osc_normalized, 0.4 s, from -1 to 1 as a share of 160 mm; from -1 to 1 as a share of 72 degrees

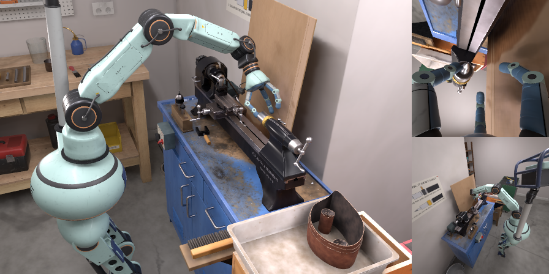R 628 -158 1116, 13 -67 -73, 98 -4 21, 77, tips 0 -48 146, 40 24 146, -39 23 147. Base. Camera -51 -1218 1755, 32 79 -52, 93 -38 0

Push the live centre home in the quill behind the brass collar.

[-0.001, -0.079, 0.004, 0.000, 0.000, 0.000, -0.05, 0.000, 0.007, 0.009, 0.000, 0.000, 0.000, 0.000, 0.000, 0.000, 0.000, 0.001, 0.001]
